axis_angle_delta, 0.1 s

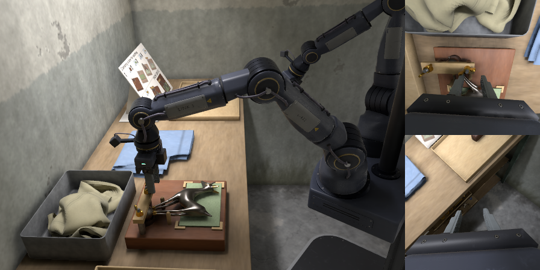R 452 -107 156, 52 10 -85, -5 -99 -14, 50. L 439 604 130, 0 0 -100, 54 -84 0, 38. Base. Camera -212 1105 731, 59 -65 -49, -76 -65 -5

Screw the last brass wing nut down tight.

right position: 0.0 0.0 0.0
left position: 1.7 1.9 0.0; rotation: 0.09 0.14 0.99 3.0; gripper: 3.8
base: 0.0 0.0 0.0
